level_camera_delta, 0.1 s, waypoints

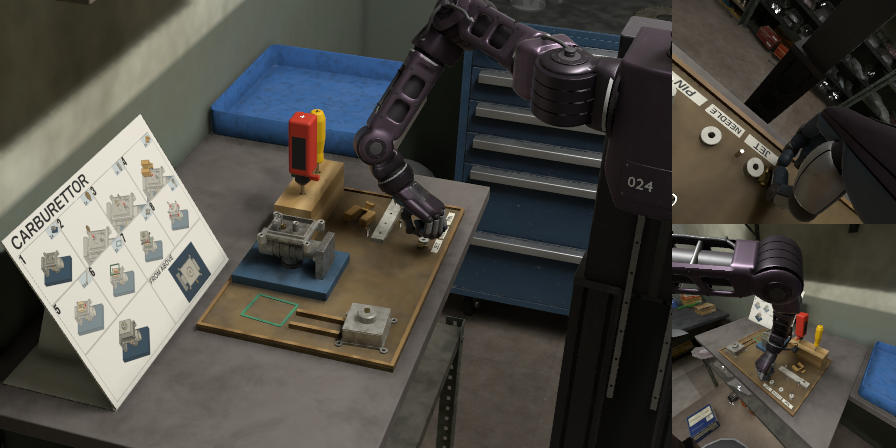R 171 1071 1682, 0 100 0, 94 0 -33, 0, tips 15 30 90, 16 44 92, 6 36 63, -8 34 55, -18 33 50. Base. Camera 2002, 1 53 85, 100 -1 0

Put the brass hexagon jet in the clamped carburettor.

R500502500500496500516t499489500i498515500m500500500r500500500l500500500 B500500500
